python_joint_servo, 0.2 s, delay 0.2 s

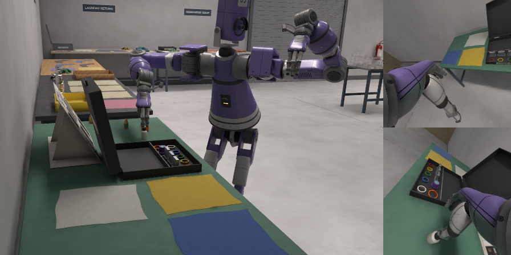R joints 111 96 -100 138 65 -46 24, 375 -275 97, 0 0 -100, 90 43 0, 58, tips 15 10 124, 24 83 125, 6 84 125, -10 40 66. L joints 40 91 37 121 98 -102 32, 351 364 383, 0 0 -100, -100 0 0, 96, tips 15 12 123, 21 -106 124, 4 -106 125, -13 -107 122. Torso joints 436. Base. Camera 1855 599 556, -88 -38 -27, -41 91 3
right.servo_j([1.940, 1.667, -1.742, 2.405, 1.137, -0.795, 0.426])
right.gripper.move(0.058)
right.move_thumb(0.015, 0.010, 0.124)
right.move_index(0.024, 0.083, 0.125)
right.move_middle(0.006, 0.084, 0.125)
right.move_ring(-0.010, 0.040, 0.066)
left.servo_j([0.691, 1.581, 0.639, 2.112, 1.707, -1.772, 0.560])
left.gripper.move(0.096)
left.move_thumb(0.015, 0.012, 0.123)
left.move_index(0.021, -0.106, 0.124)
left.move_middle(0.004, -0.106, 0.125)
left.move_ring(-0.013, -0.107, 0.122)
torso.move(0.436)
base.move(0.000, 0.000, 0.000)

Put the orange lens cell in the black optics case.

right.servo_j([1.929, 1.956, -1.751, 2.422, 1.453, -0.735, -0.095])
right.gripper.move(0.059)
right.move_index(0.024, 0.084, 0.125)
right.move_middle(0.006, 0.084, 0.126)
left.servo_j([0.693, 1.586, 0.641, 2.109, 1.710, -1.772, 0.559])
torso.move(0.435)
